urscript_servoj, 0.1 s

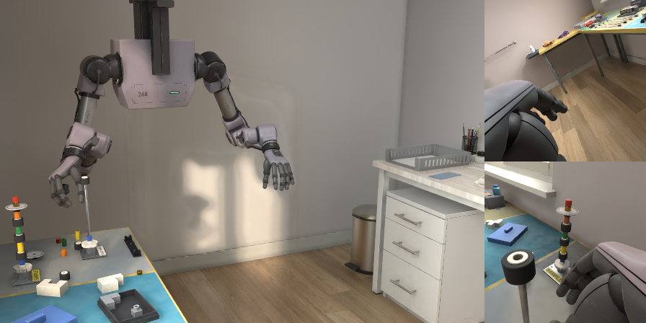R joints -2 15 122 -11 -82 79, 475 -384 919, 44 20 -87, 41 -91 0, 28, tips 15 25 124, 22 68 125, 5 68 125, -11 40 66, -27 38 60. L joints -23 28 130 20 -53 19, 402 307 862, 21 -18 -96, -97 4 -22, 96, tips 15 12 123, 26 -105 124, 5 -106 125, -16 -106 122, -40 -102 103. Torso joints 525. Base. Camera 2037 -574 1379, -88 41 -22, 42 91 0
servoj([-0.0408, 0.2694, 2.1280, -0.1944, -1.4349, 1.3813]) # right
rq_move(181) # right
set_thumb([0.015, 0.025, 0.124]) # right
set_index([0.022, 0.068, 0.125]) # right
set_middle([0.005, 0.068, 0.125]) # right
set_ring([-0.011, 0.040, 0.066]) # right
set_little([-0.027, 0.038, 0.060]) # right
servoj([-0.4081, 0.4828, 2.2751, 0.3576, -0.9198, 0.3315]) # left
rq_move(0) # left
set_thumb([0.015, 0.012, 0.123]) # left
set_index([0.026, -0.105, 0.124]) # left
set_middle([0.005, -0.106, 0.125]) # left
set_ring([-0.016, -0.106, 0.122]) # left
set_little([-0.040, -0.102, 0.103]) # left
set_torso([0.525])
set_base([0.000, 0.000, 0.0000])

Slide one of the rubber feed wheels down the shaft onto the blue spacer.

servoj([-0.0227, 0.5064, 2.2245, 0.0569, -1.5154, 1.3739]) # right
rq_move(198) # right
set_thumb([0.015, 0.028, 0.124]) # right
set_index([0.022, 0.063, 0.125]) # right
set_middle([0.005, 0.064, 0.125]) # right
set_ring([-0.011, 0.040, 0.067]) # right
servoj([-0.4068, 0.4843, 2.2740, 0.3556, -0.9195, 0.3324]) # left
set_base([0.000, 0.000, -0.0004])
